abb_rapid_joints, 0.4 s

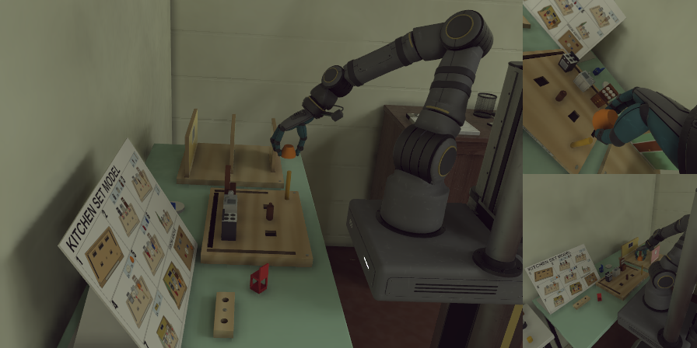R joints 140 32 87 128 3 31 -65, 309 -254 155, 2 -1 -100, 100 6 1, 31, tips 12 19 104, 18 63 105, 3 63 105. Torso joints 541. Base. Camera 449 933 621, -6 -91 -41, -100 3 6
MoveAbsJ [140.4,31.6,87.3,127.7,2.6,31.0,-65.1], vmax, fine, tool0;
g_MoveTo 31.2;
Set_thumb [12.4,19.0,103.8];
Set_index [17.6,62.9,105.1];
Set_middle [3.2,62.7,104.5];
Set_torso [541.4];
Set_base [0.0,0.0,0.0];

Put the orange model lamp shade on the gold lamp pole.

MoveAbsJ [138.2,32.4,81.8,126.3,1.4,29.5,-64.9], vmax, fine, tool0;
g_MoveTo 16.4;
Set_thumb [14.2,33.8,100.0];
Set_index [17.0,51.4,102.9];
Set_middle [3.5,58.7,103.5];
Set_base [0.0,-0.1,0.0];
